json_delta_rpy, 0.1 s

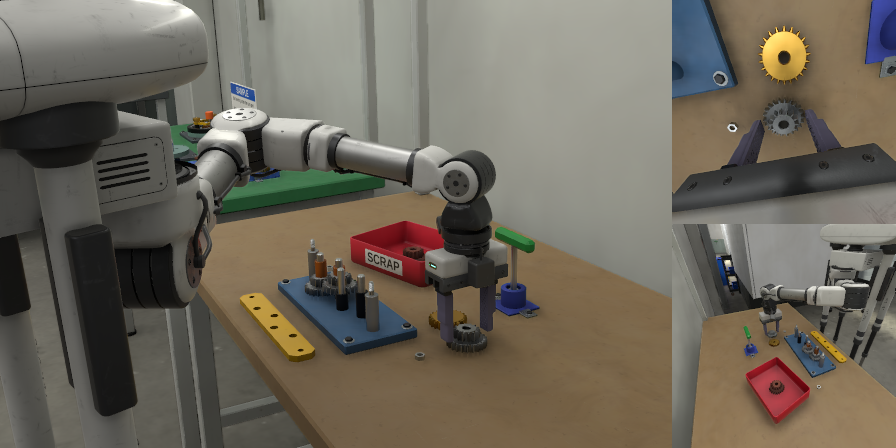R 667 -99 849, 0 0 -100, 98 -20 0, 58. Base. Camera -105 -815 1340, 58 76 -30, 79 -62 -5

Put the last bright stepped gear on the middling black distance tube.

{"arm": {"grip": 0.25}}
